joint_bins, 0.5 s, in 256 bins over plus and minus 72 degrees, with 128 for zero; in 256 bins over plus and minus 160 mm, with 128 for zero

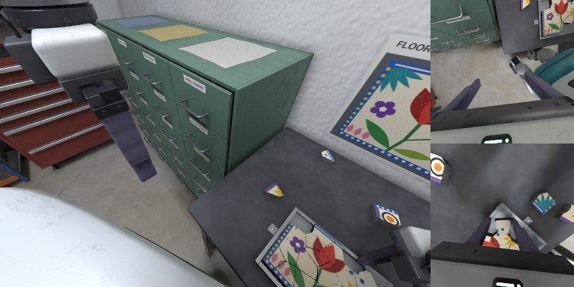R joints 66 74 -79 136 -103 87 142, 307 -279 33, 0 0 -100, -98 -18 0, 64. L joints -4 126 45 131 141 -91 31, 250 240 307, 0 0 -100, -44 -90 0, 128. Torso joints 330. Base. Camera 143 33 500, 63 29 -72, 41 -91 0

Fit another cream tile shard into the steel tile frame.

133 127 132 126 135 132 117 127 128 128 128 128 128 128 128 255 128 128 128 128
